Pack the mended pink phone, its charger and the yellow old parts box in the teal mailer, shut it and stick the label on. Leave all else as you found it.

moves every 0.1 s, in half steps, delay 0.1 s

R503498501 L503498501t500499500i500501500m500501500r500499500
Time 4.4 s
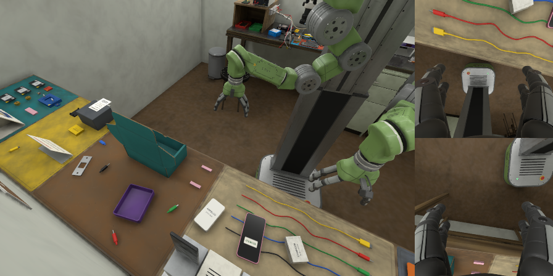C547 R531652436500600500595500470126t518426647i518574647m482574647r482426647e605612437 L604642326500600500405500530126t518574647i518426647m482426647r482574647e661594375

R486494499500506500500t500506500i500494500m500494500r500506500 L517502493500498500500t500494500i500506500m500506500r500494500
R460486497500514500500t500511500i500489500m500489500r500511500 L539506484500496500500t500488500i500512500m500512500r500488500
R433478493500522500500t500507502i500489503m500489503r500511503 L562508471500494500500t500489500i500511500m500511500r500489500
R410472489500530500500t500499499i500501499m500501499r500499499 L580510459500492500500t500491500i500511500m500511500r500489500
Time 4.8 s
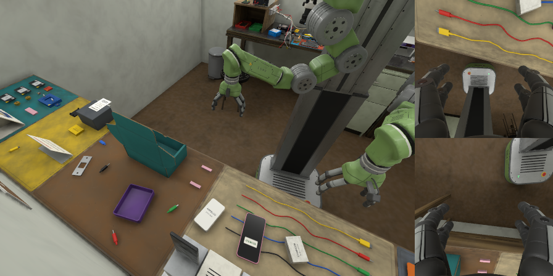C547 R527651436500600500594500465119t518433647i518567647m482567647r482433647e601611437 L608643324500600500404500529118t518567647i518433647m482433647r482567647e663595375

R399466489499534503500t500500499i500499499m500499499r500501499 L591514454500490500500t500494500i500504500m500504500r500496500
R396466488499534503500i500500498m500500498r500500498 L594516452500490500500t500495500i500504500m500504500r500496500
R410470489499530503500t500503500i500499500m500499500r500501500 L595514453500490500500t500500501i500501500m500501500r500499500
R433476493501522502500t500513502i500483502m500483502r500517502e432480496 L595514453499490498500t500498501i500514501m500514501r500486501
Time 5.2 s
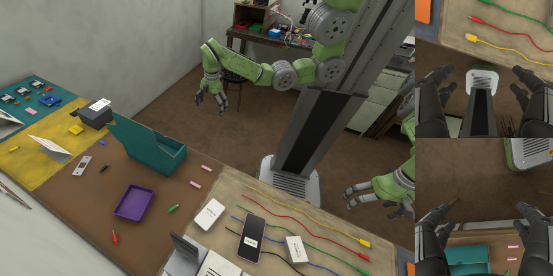C547 R504644433501600500582499443112t518435647i518563647m482563647r482437647e579607436 L628646313499600500402499521098t518556647i518442647m482442647r482558647e672598374

R461484496499514503500t500501500i500499500m500499500r500501500e461484498 L595512453499490498500t500501500i500502500m500502500r500498500
R486490499t500507501i500488501m500488501r500512501e486494499 L595514453499490498500t500498499i500503500m500503500r500497500
Rt500495499i500508499m500508499r500492499 L595516453500490500500t500486499i500516499m500516499r500484499
R504498503501500502500i500507499m500507499r500493499 L594514454500490500500t500499499i500498499m500498499r500502499
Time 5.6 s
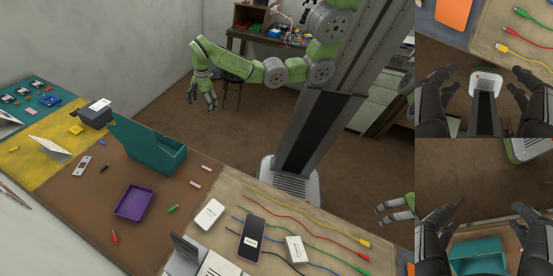C547 R496642432501600500577499436096t518442648i518554648m482554648r482446648e569603436 L647649303500600500401500514090t518555647i518449647m482449647r482551647e680599372

L580510459499490498500t500502499
Ri500503499m500503499r500497499 L559508471499494498500t500506500
L534504484
L515500494497498499500i500498500m500498500r500502500
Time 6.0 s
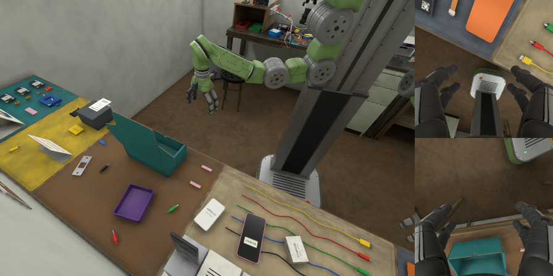C547 R497642432500600500577500436109t518437647i518563647m482563647r482437647e569604436 L662652295500600501400500508091t518554647i518447646m482447646r482553646e686599368

hold
L502498504500500500500
hold
hold
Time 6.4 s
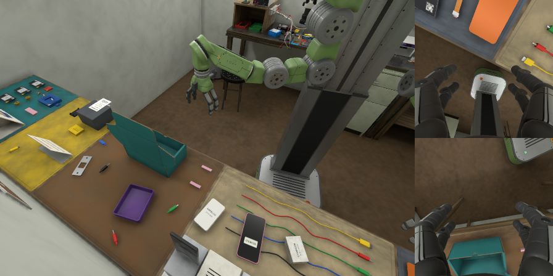C547 R496642432500600500577500436109t518437647i518563647m482563647r482437647e569604436 L663652295500600500400500508093t518554647i518446647m482446647r482554647e686600368

hold
hold
R505498502
L504498503
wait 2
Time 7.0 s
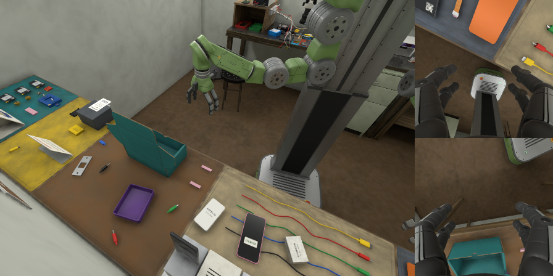C547 R497642432500600500577500436109t518437647i518563647m482563647r482437647e570604436 L663652295500600500400500508093t518554647i518446647m482446647r482554647e686599368

L503500501
hold
B500496501
B500490502
B501482503
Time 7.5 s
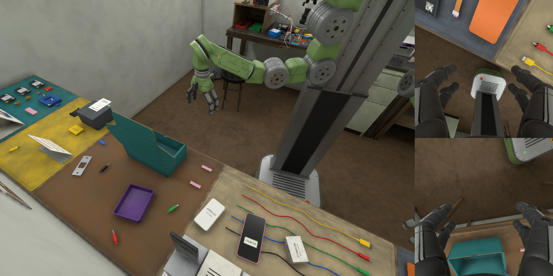C547 R496642431500600500577500436109t518437647i518563647m482563647r482437647e569604436 L663652295500600500400500508093t518554647i518446647m482446647r482554647e686600368

B501475503
B502468504
B502462506
B502457507
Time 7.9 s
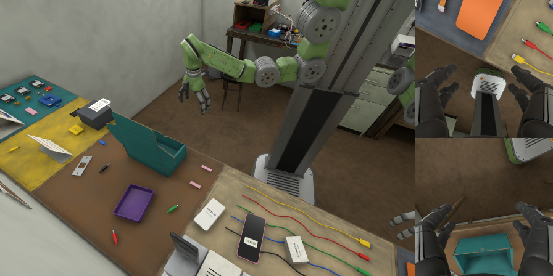C547 R486642433500600500577500437109t518437647i518563647m482563647r482437647e560604437 L654652298500600500400500507093t518554647i518446647m482446647r482554647e677600371

B502452507
B503448508
B503444509
B503441509
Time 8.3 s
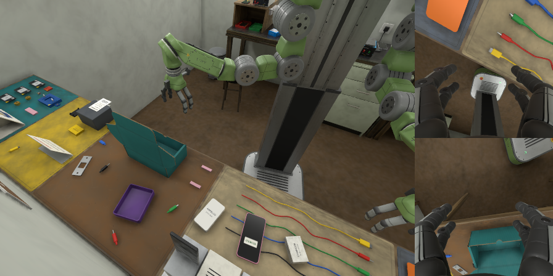C547 R468642434500600500579500438109t518437647i518563647m482563647r482437647e541604440 L639652303500600500400500505093t518554647i518446647m482446647r482554647e659600377

B503438509
B504437509
B503437510
B503437510
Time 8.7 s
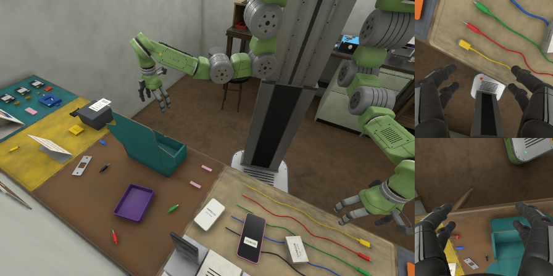C547 R443642435500600500580500440109t518437647i518563647m482563647r482437647e516604443 L617652309500600500400500502093t518554647i518446647m482446647r482554647e636600383

B503438510
B503440509
B503444508
B503447508
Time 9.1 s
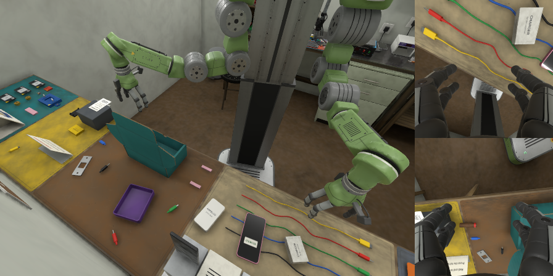C547 R415642436500600500582500443109t518437647i518563647m482563647r482437647e490604446 L593652315500600500400500499093t518554647i518446647m482446647r482554647e612600389

B503451508
B502456507
B502461506
B502467505
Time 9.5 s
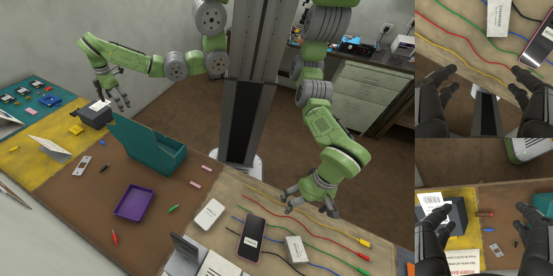C547 R395642435500600500583500445109t518437647i518563647m482563647r482437647e470604447 L576652318500600500400500497093t518554647i518446647m482446647r482554647e593600393

B501474504
B501481503
B501487502
hold
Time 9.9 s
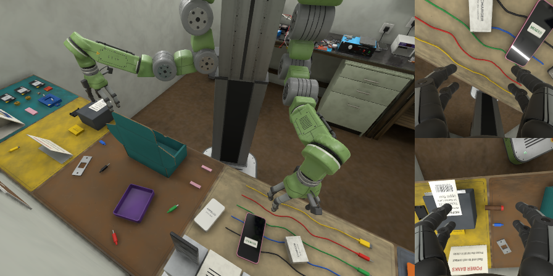C547 R385642435500600500584500446109t518437647i518563647m482563647r482437647e458604448 L567652320500600500400500496093t518554647i518446647m482446647r482554647e582600395

hold
hold
hold
hold
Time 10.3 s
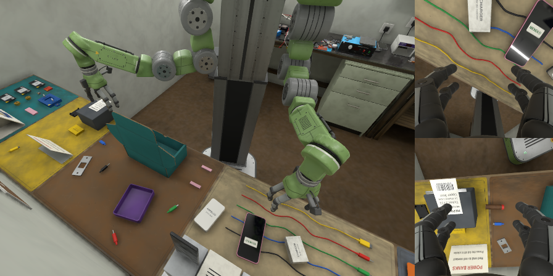C547 R385642435500600500584500446109t518437647i518563647m482563647r482437647e457604448 L568652320500600500400500495093t518554647i518446647m482446647r482554647e581600395

hold
hold
hold
hold
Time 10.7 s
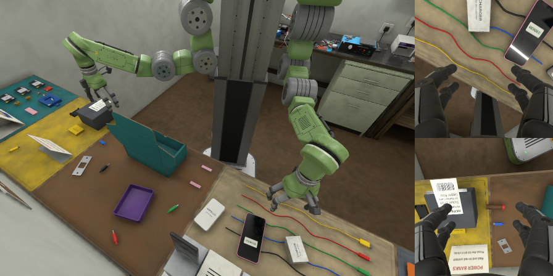C547 R385642435500600500584500446109t518437647i518563647m482563647r482437647e457604448 L567652320500600500400500495093t518554647i518446647m482446647r482554647e581599395

hold
L507498480t500494500i500505500m500505500r500495500
L509498457t500489500i500511500m500511500r500489500
L513498432t500496500i500506501m500506501r500494501
